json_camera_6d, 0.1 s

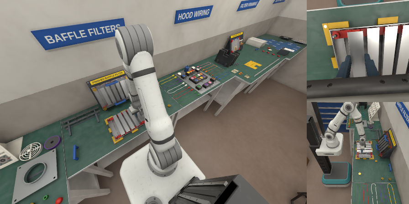R -116 103 821, 0 63 77, -83 43 -35, 30. Base. Camera 769, 0 -64 -77
{"arm": {"position": [-0.116, 0.103, 0.821], "rotation": [0.556, 0.643, -0.527, -0.831, 0.428, -0.354], "gripper": 0.030}, "base": [0.000, 0.000, 0.000]}

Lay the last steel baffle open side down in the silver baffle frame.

{"arm": {"position": [-0.116, 0.106, 0.824], "rotation": [0.557, 0.643, -0.526, -0.831, 0.429, -0.355], "gripper": 0.024}, "base": [0.000, 0.000, 0.000]}
